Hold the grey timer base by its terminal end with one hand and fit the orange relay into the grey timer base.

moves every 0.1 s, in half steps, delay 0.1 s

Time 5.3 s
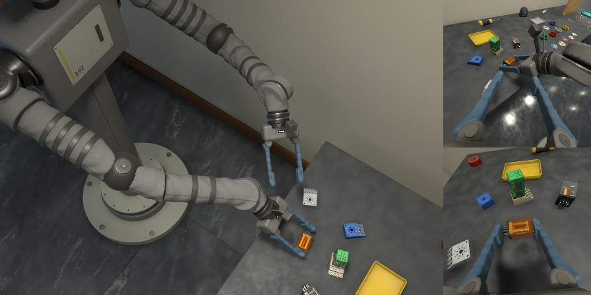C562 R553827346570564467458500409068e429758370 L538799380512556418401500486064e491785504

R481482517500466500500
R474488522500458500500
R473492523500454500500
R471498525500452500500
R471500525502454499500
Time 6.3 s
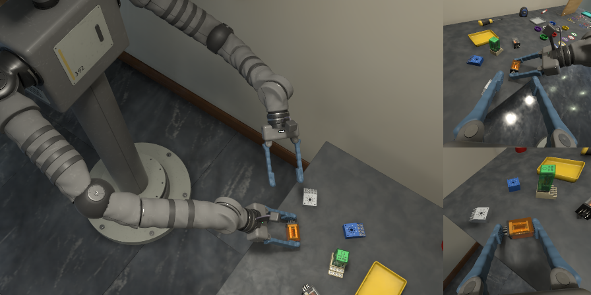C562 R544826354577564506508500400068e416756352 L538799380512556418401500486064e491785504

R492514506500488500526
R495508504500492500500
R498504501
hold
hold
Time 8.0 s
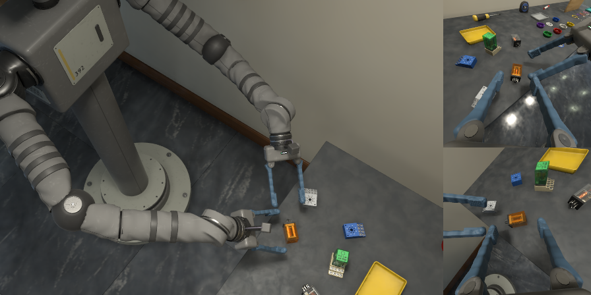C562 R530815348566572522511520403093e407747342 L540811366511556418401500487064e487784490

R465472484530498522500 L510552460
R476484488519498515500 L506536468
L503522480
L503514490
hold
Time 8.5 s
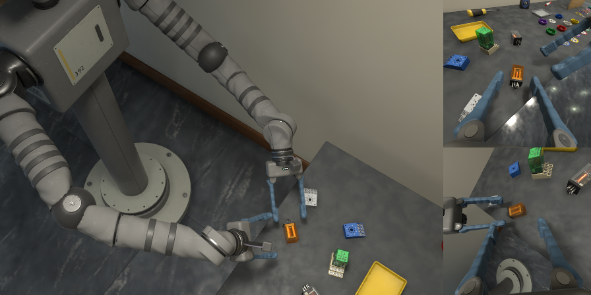C562 R526811346558575533510534407094e408745342 L541819361511556418401500487064e485782482

hold
hold
hold
L500510493
L501520484
L501532474
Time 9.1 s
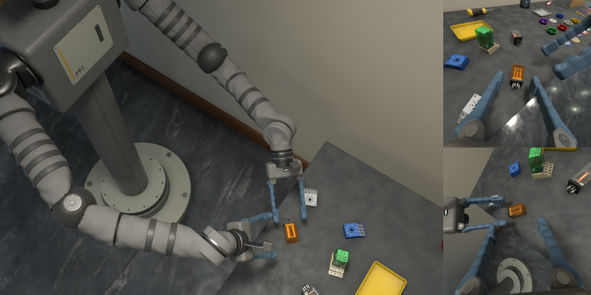C562 R526811346558575533510534407094e409745342 L541820359511556418401500487064e485782481

L502538470
L502536473
L503528480502500499460
L503518488502500499460
L502510493502500499460
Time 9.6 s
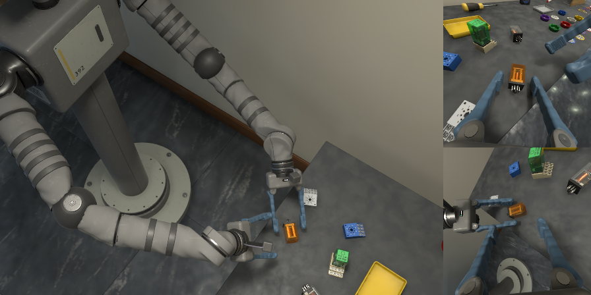C562 R526811346558575533510534407094e409745342 L542826355511556418401500487064e483779473

L501506494500500500500
L500504497500500500460
L500502500500500500466
hold
hold
hold
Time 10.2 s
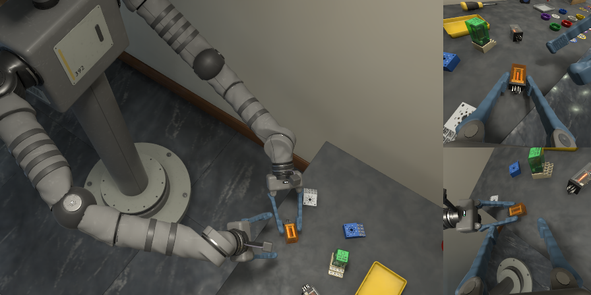C562 R526811346558575533510534407094e409745342 L542827354511556418401500487033e483778472

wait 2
R494492499508502501466
R486484498517504502500
R475470494530508502500
R467462493539510505500 L500498500
R467462490539510505500 L500484503
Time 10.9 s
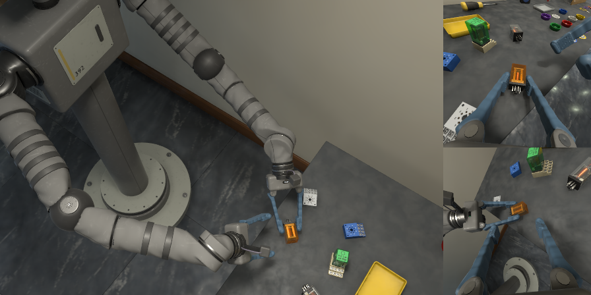C562 R523807345558571540506546411062e406745341 L542827354511556418401500487033e483778472

R473468491536510508500 L498464507499502498500
R482480496542526518500 L494440505495506494500
R492488499551546534500 L484428499489510489500
R497496500565568551500 L474428489483518481500e498522527
R500498500573582562500 L465436481478522474500
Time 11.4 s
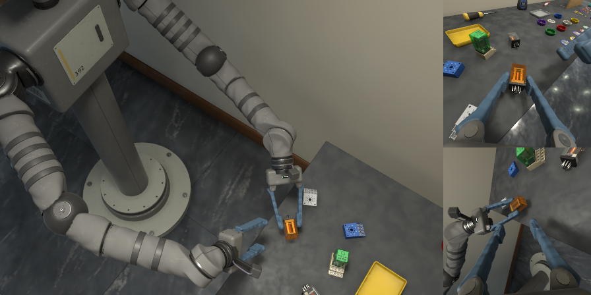C562 R519803344558565549479570432060e404746339 L540817355510552415401505491033e484780478

R500500500580590568500 L465450481478522474500
R500500500582592571500 L471462485481520475500
R500502500583594572500 L481476492489524463500
R500500500583594572500 L489488496496530442500
R500500500577588567500 L496496498504538419500
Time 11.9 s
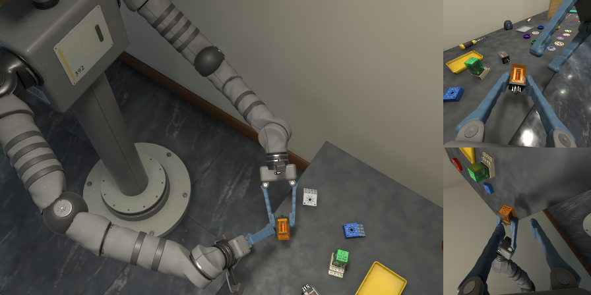C562 R519803344558565549423564505060e404744339 L535810352507541409404528506033e483784480

R497498500569578560500 L498498501505544405500
R493492498556554543500 L500498500508546398500
R488486497543532527500 L501500502508548393500
R480476493539516515500 L500500500508548393500
R474472489540508512500 L500500500508548393500
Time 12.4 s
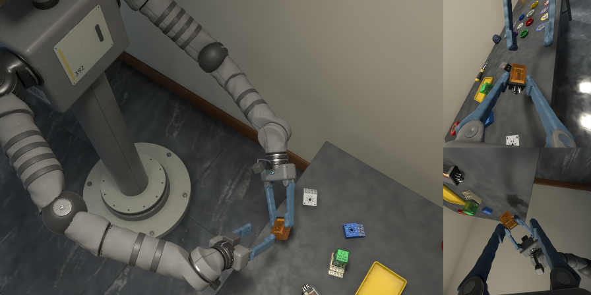C562 R518801344558562553420528553060e404743339 L534810352506541409449580532033e486781482

R476474491539506511500 L500500500509546400500e509492506
R483480498534504509500 L498500501507540411500
R494490505 L490492500499532433500
R502498506512500503500 L478482501492522453500
R505502506 L461468505483518465500
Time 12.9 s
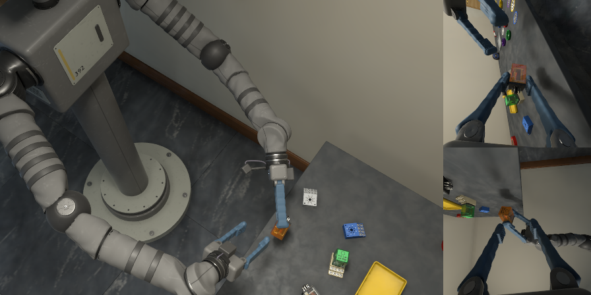C562 R515798343556553563421512560060e406745341 L533809352506539408509592539033e487781484

L445458507477518467500
L444456510475518471500
L450464511479516476500
L468476507486510485500
hold
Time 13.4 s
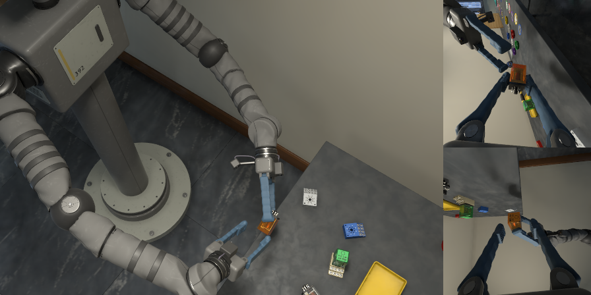C562 R515798344556553564421512560060e407745342 L524802354502525403529592525033e485787491

hold
hold
L500500500499500498500
hold
hold
hold
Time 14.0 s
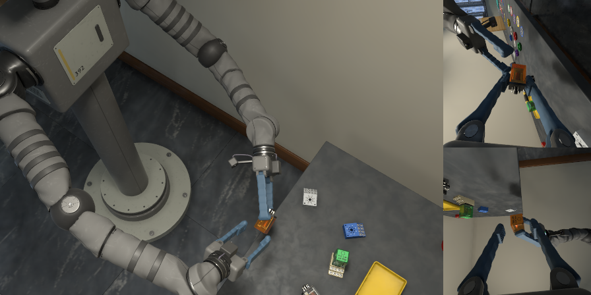C562 R515798344556553564421512560060e407745342 L523801354501524403531592523033e484788492

R506506508
R514512515
R523520527
R530524532
R526522528
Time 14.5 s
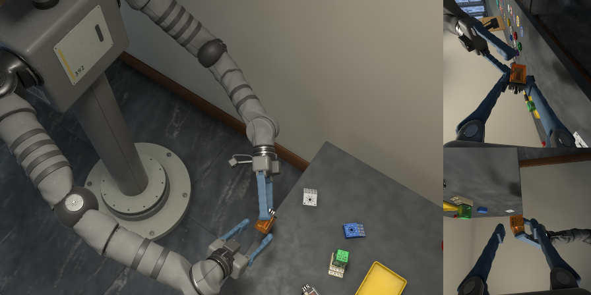C562 R518801347556553564421512560060e410747344 L523801354502524403531592523033e484788492

R521518521500500500460
R513512513500500500460
R507508510500500500460
R504504505500500500460
R503502500497502500465
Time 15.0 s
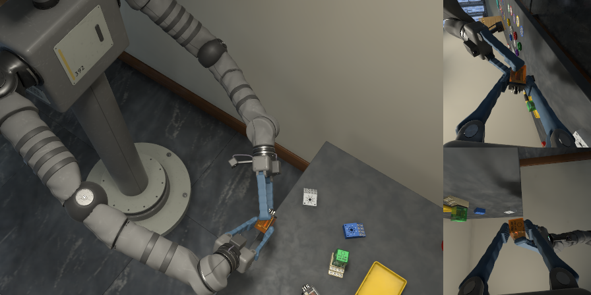C562 R521803350556553564421511560034e413748347 L523801354502524403531592523033e484788492

hold
hold
R502500499500500500500 L497498500
hold
hold
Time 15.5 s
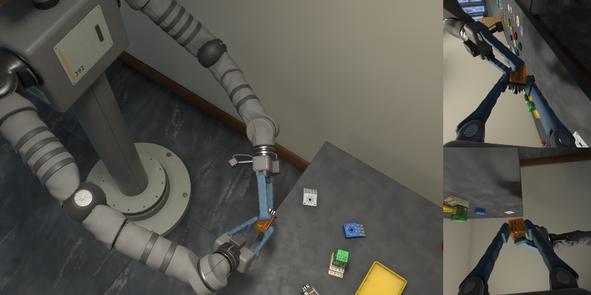C562 R521803350556553564420512560034e413748347 L523801354502524403531592523033e484788492

hold
hold
L497500500500500500530
hold
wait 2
R500500500
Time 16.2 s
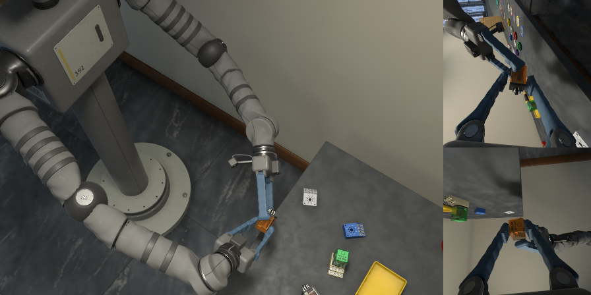C562 R521803350556553564421512560034e413748347 L523801354502524403531592523064e484788492

hold
L500500503
L501496514
R503500500 L499492528
R514500505495502496500 L499490538
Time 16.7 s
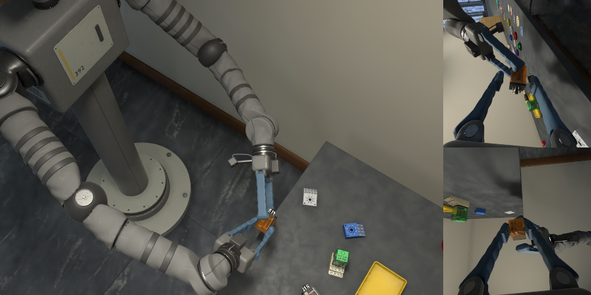C562 R521803350556553564421512560034e413748347 L523801355502524403531592523064e485788494

R529502511488506494500 L501492544501500502515
R553504520478510491500 L515502546505500506500
R572504528471514489500 L536514550511498514500
R584504534466516486500 L563530563518496524500
R586504537463518485500 L584540577524492532500
